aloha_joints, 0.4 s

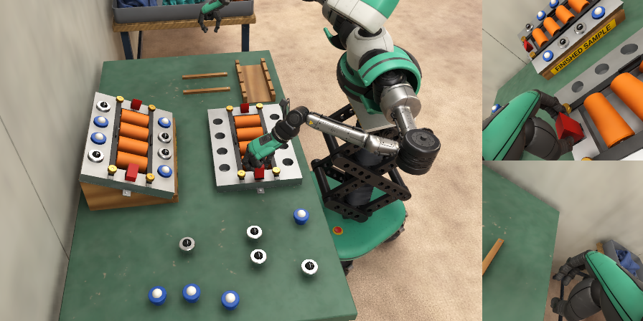R joints 113 76 -91 94 72 -69 36, 583 -441 140, 0 0 -100, 96 -27 0, 27, tips 14 25 124, 24 68 126, 6 67 126, -10 40 65, -21 39 59. L joints 87 90 -72 125 69 -63 41, 488 336 79, 0 0 -100, -100 -2 0, 25, tips 15 -27 124, 24 -67 125, 6 -67 125, -10 -43 55, -22 -42 51. Torso joints 187. Base. Camera 657 1311 1061, -8 -71 -70, -99 12 0
[1.511, 1.563, -1.255, 2.174, 1.198, -1.107, 0.716, 0.26, 0.015, -0.027, 0.124, 0.024, -0.067, 0.125, 0.006, -0.067, 0.125, -0.010, -0.043, 0.055, -0.022, -0.042, 0.051, 1.968, 1.333, -1.583, 1.641, 1.264, -1.211, 0.625, 0.28, 0.014, 0.025, 0.124, 0.024, 0.068, 0.126, 0.006, 0.067, 0.126, -0.010, 0.040, 0.065, -0.021, 0.039, 0.059, 0.187, 0.000, 0.000, 0.000]

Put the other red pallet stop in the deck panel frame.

[1.481, 1.567, -1.276, 2.174, 1.165, -1.061, 0.740, 0.11, 0.016, -0.041, 0.120, 0.023, -0.060, 0.123, 0.006, -0.061, 0.123, -0.010, -0.044, 0.055, -0.021, -0.041, 0.051, 1.967, 1.333, -1.583, 1.640, 1.264, -1.211, 0.624, 0.28, 0.014, 0.025, 0.124, 0.024, 0.068, 0.126, 0.006, 0.067, 0.126, -0.010, 0.040, 0.066, -0.021, 0.039, 0.059, 0.188, 0.000, 0.000, 0.000]
